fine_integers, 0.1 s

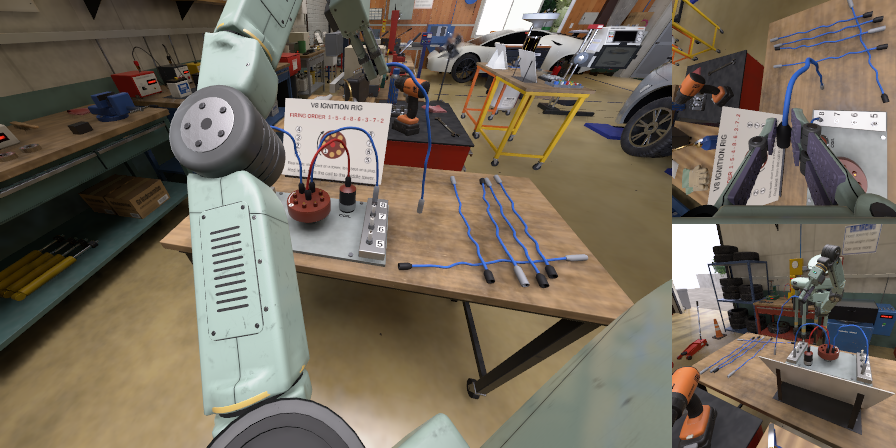R 721 -407 1283, 6 -61 -79, -74 51 -44, 18. Base. Head -29 41. Camera 230 -40 1352, 66 -36 -66, -48 -88 0
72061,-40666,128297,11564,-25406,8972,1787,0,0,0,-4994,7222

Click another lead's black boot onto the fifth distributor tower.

72039,-40702,128315,11560,-25400,8965,0,-642,1964,-1,-4983,7224
